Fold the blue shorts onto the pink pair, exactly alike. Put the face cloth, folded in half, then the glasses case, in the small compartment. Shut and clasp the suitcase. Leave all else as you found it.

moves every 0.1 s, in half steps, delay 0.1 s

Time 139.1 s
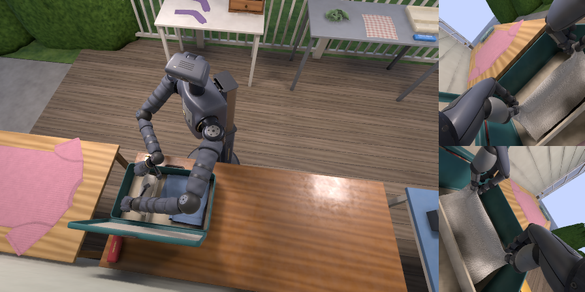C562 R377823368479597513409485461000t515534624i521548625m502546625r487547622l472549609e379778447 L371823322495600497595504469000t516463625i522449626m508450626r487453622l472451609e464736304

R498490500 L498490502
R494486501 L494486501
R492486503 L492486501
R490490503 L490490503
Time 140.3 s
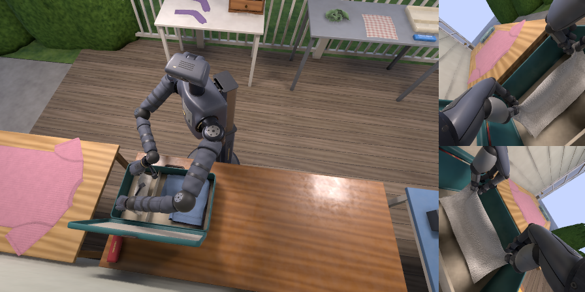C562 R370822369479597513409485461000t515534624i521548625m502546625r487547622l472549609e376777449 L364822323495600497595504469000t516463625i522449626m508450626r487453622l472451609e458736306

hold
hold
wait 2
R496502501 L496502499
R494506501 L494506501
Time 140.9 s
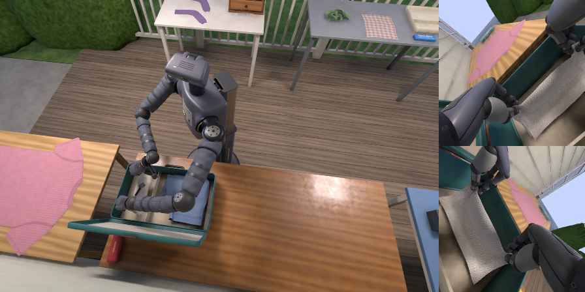C562 R370822369479597513409485461000t515534624i521548625m502546625r487547622l472549609e376777449 L364822323495600497595504469000t516463625i522449626m508450626r487453622l472451609e458736306

R490512503 L492512503
R490516503 L490516503
R490518503 L488518500
R490518501 L490518501
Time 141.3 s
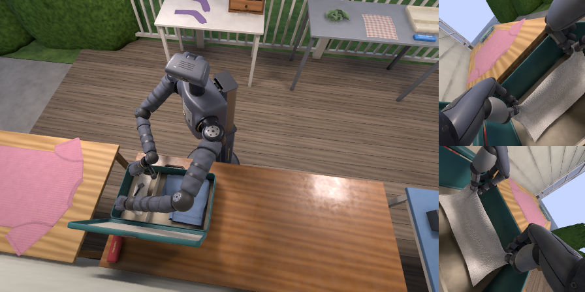C562 R368824369479597513409485461000t515534624i521548625m502546625r487547622l472549609e376778450 L362825323495600497595504469000t516463625i522449626m508450626r487453622l472451609e456739307

R492520501 L492520501
R494522501 L494522501
R496522501e502500500 L496522501
R498522502 L498522502
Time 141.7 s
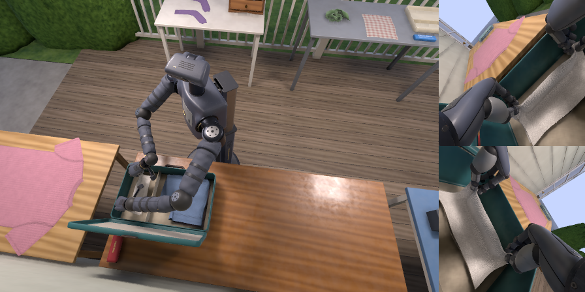C562 R366829369479597513409485461000t515534624i521548625m502546625r487547622l472549609e377779451 L360829323496600497595503469000t516463625i522449626m508450626r487453622l472451609e453742309

R500520500 L500522500
R502520500 L500518500
R500514500 L500514500
R500510500 L500510500
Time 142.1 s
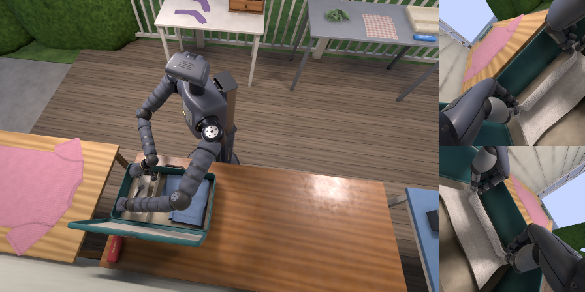C562 R366834369479597513409485461000t515534624i521548625m502546625r487547622l472549609e378780451 L360834323495600498595504469000t516463625i522449626m508450626r487453622l472451609e452746310

hold
R500502500
hold
hold
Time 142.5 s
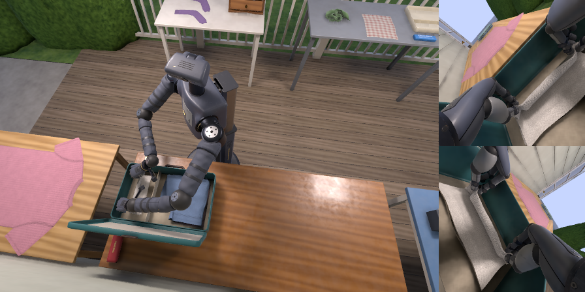C562 R366835369479597513409485461000t515534624i521548625m502546625r487547622l472549609e379780451 L360835323495600497595504469000t516463625i522449626m508450626r487453622l472451609e452747310

R500500502500502502500 L500500500502498502500
R498500502499504506500 L498500500
R498500502499504508500 L498502500503496505500
R498500502497506510500 L496500497503496508500
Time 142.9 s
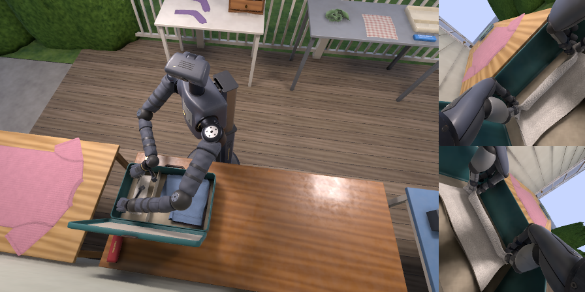C562 R365835369477596513409483463000t515534624i521548625m502546625r487547622l472549609e379780451 L360835323494600498595505470000t516463625i522448626m508450626r487453622l472451609e453747310

R495500503497508510500 L496502497505496509500
R495500503498508512500 L494502499505496509500
R496502501498508512500 L494502499505494509500
R498504502496508512500 L494500499505494511500
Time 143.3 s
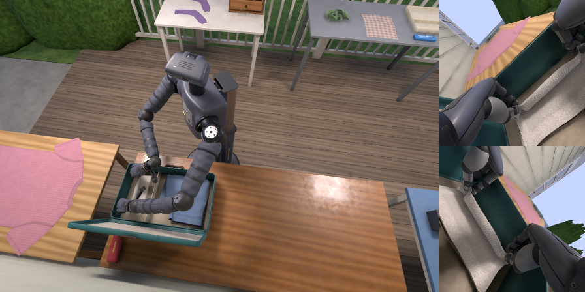C562 R364835370470594512409475468000t515534624i521548625m502547625r487547622l472549609e380781450 L358836323488599501596512474000t516463625i522448626m508450626r487453622l472451609e455750310

R496504501496508512500 L496502499505496511500
R496502501496508512500 L496504497505496511500
R496502501498508512500 L496504497505494509500
R496504501498508514500 L496504499505494509500
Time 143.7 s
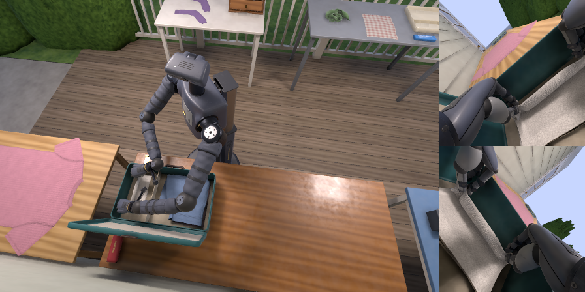C562 R363836370462592512409466475000t515534624i521548625m502547625r487547622l472549609e383783448 L357836323480598504595520478000t516463625i522448626m508450626r487453622l472451609e457754310

R496506501498508512500t505534484 L496502499505496511500
R498506502498508512500 L498506500503496510500
R498506500498510512500e522514489 L496506499503496510500
R498508500498510512500 L496506499503496508500
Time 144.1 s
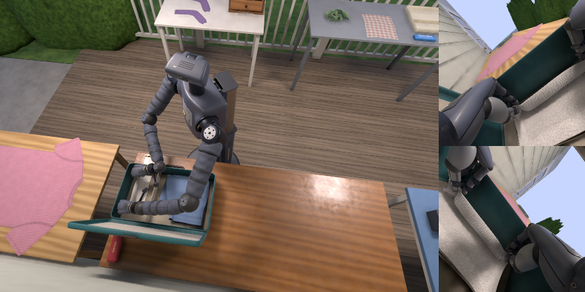C562 R362837370455588513412458480000t514534624i521548625m502547625r487547622l472549609e386784445 L356837323473596506594528482000t516463625i522448626m508450626r487453622l472451609e460758310

R498508502500508512500 L498508500505496509500
R496508501500508512500 L496506499505496511500
R496506499498508512500e524510489 L498510500503494508500
R498506500499506510500 L498506500503496508500
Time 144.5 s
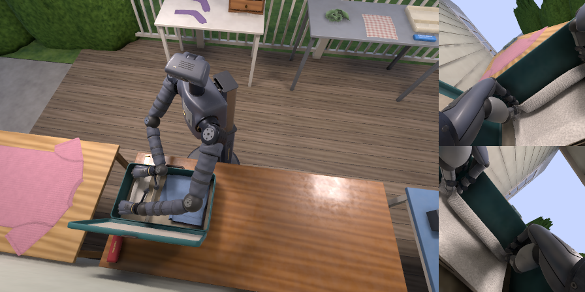C562 R361838370448584516415450487000t514535624i521548625m502547625r487547622l472549609e390786442 L355838322466594508593535486000t516462624i522448626m508450626r487453622l472451609e464766312

R500506502499504508500e523512495 L498506502503498506500
R498506502499504506500 L500506500501498504500
hold
hold
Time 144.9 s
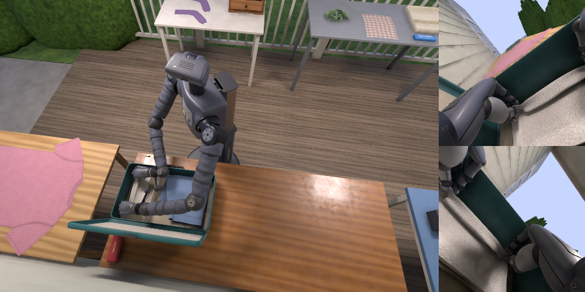C562 R360840371444581517417445490000t514535624i521548625m502547625r487547622l472549609e395788441 L355840322462592509592539489000t516462624i522448626m508450626r487453622l472451609e466771314

hold
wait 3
Rt504529487i498484492m503492495r500502500l500502500 Lt504467484i497520491m497509495r500498500l500498500
R500498498t502515495i499501499m502504500r499509500l499507501 L500498502t501484493i499503498m497499497r500492500l499493500
Rt501500500i500512501m501511500r500513501l500513500 L502498502t500502499i499492499m498489500r500488500l499488501
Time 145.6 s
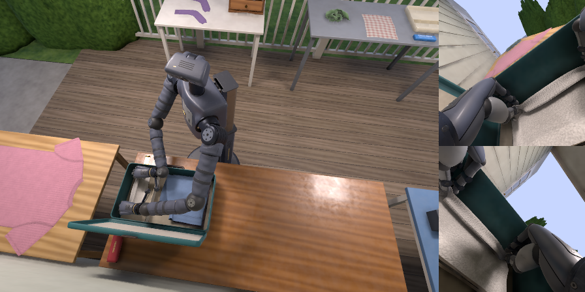C562 R360840371444581517417445490000t514535624i521548625m505548626r487548622l472550609e395788441 L355840322462592509592539489000t515463624i522448626m505449626r487452622l472450609e466771314

Rt500494501i500515500m498515499r500514500l500513500 L502498502t500508500i499488499m499488500r500486500l500486500
R502498500t500491501i500513499m499514499r501510500 L502498502t500511501i499488499m500488500r500490500
R502498498r500506499l501507500 Lm500494500r500493500l501494499
R500498498t500498500i500502500m500503500 L500498502t500503500i500498500m500498500l500496500
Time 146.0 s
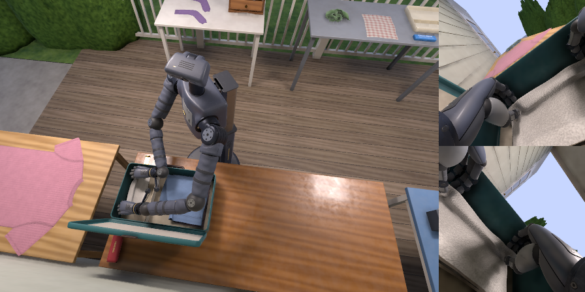C562 R361839370444581517417445490019t515530624i521564625m504564625r488563622l472564609e395788440 L355839323462592509592539489019t515469624i521436625m504436625r487437622l472436609e466770314

R500498498m500499500 L502496502
Ll500499500
R502496498 L502496502i500501500
R502490498 L502490502
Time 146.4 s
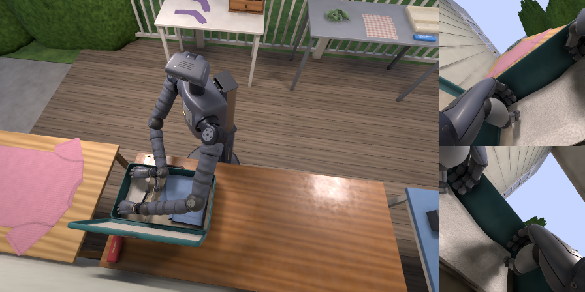C562 R361839370444581517417445490020t515529624i521565625m504564625r487565621l473567609e395788440 L355839323462592509592539489021t515471624i521435625m504435625r487435622l472433609e466769313

R502480498 L502482500
R504472501 L504472501
R506464501500500498500 L506464503
R508458499501496492500 L506456501499502496500
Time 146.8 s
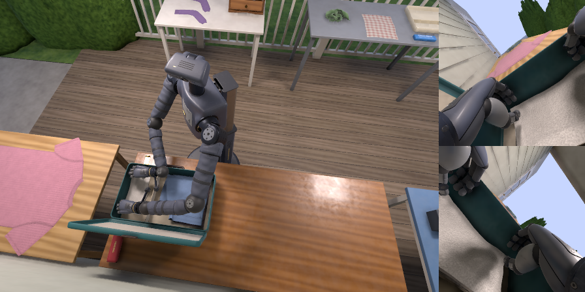C562 R362834369444581517417445490020t515529624i521565625m504564625r487565621l473567609e394787440 L356834323462592509591539489020t515471624i521436625m504435625r487435622l472434609e466764311

R508456499502490488500 L508454499495506489500
R510454503502488486500 L510454499494506487500
R512454504502490484500 L512456498496506485500
R512454502502490484500 L512456498496506485500
